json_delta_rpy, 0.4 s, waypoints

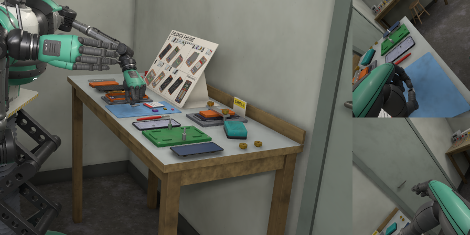R 394 -346 1167, 54 82 -20, 84 -54 9, 96, tips 15 -12 123, 21 106 124, 4 106 125, -13 107 122, -28 104 102. L 384 296 840, 1 -1 -100, -54 84 -1, 0, tips 18 -35 106, 19 -57 108, 6 -43 69, -10 -41 61, -21 -40 55. Camera 645 -1410 1354, -4 95 -31, 100 7 7

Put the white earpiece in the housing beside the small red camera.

{"right": {"position": {"x": -0.3, "y": 0.0, "z": 0.1}, "rotation": {"roll": 0.0, "pitch": 0.0, "yaw": 0.1}}, "left": {"position": {"x": 7.9, "y": 48.2, "z": 17.1}, "rotation": {"roll": -4.4, "pitch": -3.5, "yaw": 28.3}, "thumb": {"thumb_x": 0.6, "thumb_y": -1.7, "thumb_z": -0.7}, "index": {"index_x": 0.5, "index_y": 1.3, "index_z": -0.5}, "middle": {"middle_x": 0.0, "middle_y": 0.0, "middle_z": -0.2}, "ring": {"ring_x": -0.1, "ring_y": -0.1, "ring_z": 0.0}, "little": {"little_x": 0.3, "little_y": 0.0, "little_z": -0.2}}}
